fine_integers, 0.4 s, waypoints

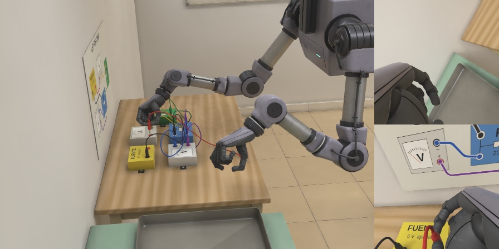R 667 -183 125, 5 70 -71, 96 -23 -15, 0, tips 13 35 108, 22 55 110, 5 45 63, -12 43 56, -28 40 51. L 463 361 208, 21 39 -90, -96 24 -12, 10, tips 15 -29 108, 22 -64 110, 5 -43 74, -11 -40 66, -27 -38 59. Base. Camera 693 1521 918, -9 -90 -42, -99 13 -6
66666,-18316,12489,-19880,-14738,-6609,0,1334,3525,10800,2154,5471,10986,500,4481,6267,-1176,4274,5586,-2778,4033,5069,46328,36145,20849,-16948,21208,2468,1024,1534,-2871,10804,2247,-6443,10960,500,-4346,7434,-1129,-3994,6626,-2706,-3769,5942,0,0,0

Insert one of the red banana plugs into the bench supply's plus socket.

67707,-18305,8817,-20084,-14710,-6656,0,1839,5112,10002,2054,3968,9895,500,4461,6235,-1161,4278,5579,-2777,4036,5063,46286,36136,20817,-16957,21227,2462,1040,1544,-2811,10795,2249,-6470,10887,500,-4267,7392,-1148,-3991,6636,-2717,-3787,5990,-13,2,3
